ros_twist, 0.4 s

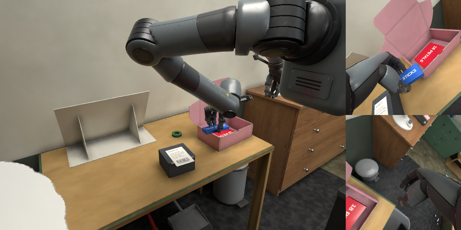R 447 -244 237, -4 34 -94, 10 -94 -34, 26, tips 16 26 124, 25 68 125, 6 68 125, -13 41 66. L 419 96 163, 2 0 -100, -99 12 -2, 35, tips 16 -19 124, 26 -70 125, 6 -70 125, -14 -42 56. Base. Camera -235 615 592, 82 -40 -41, -45 -89 -3

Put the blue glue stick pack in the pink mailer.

right_twist: {linear: {x: 0.000, y: 0.000, z: 0.000}, angular: {x: 0.00, y: 0.00, z: 0.00}}
right_gripper: {position: 0.025}
right_thumb: {thumb_x: 0.000, thumb_y: 0.000, thumb_z: 0.000}
right_index: {index_x: 0.000, index_y: 0.000, index_z: 0.000}
right_middle: {middle_x: 0.000, middle_y: 0.000, middle_z: 0.000}
right_ring: {ring_x: 0.000, ring_y: 0.000, ring_z: 0.000}
left_twist: {linear: {x: 0.094, y: -0.228, z: 0.000}, angular: {x: -0.02, y: -0.03, z: 0.50}}
left_gripper: {position: 0.020}
left_thumb: {thumb_x: 0.000, thumb_y: 0.000, thumb_z: 0.000}
left_index: {index_x: 0.000, index_y: 0.000, index_z: 0.000}
left_middle: {middle_x: 0.000, middle_y: 0.000, middle_z: 0.000}
left_ring: {ring_x: 0.000, ring_y: 0.000, ring_z: 0.000}
cmd_vel: {linear: {x: 0.000, y: 0.000}, angular: {z: 0.000}}
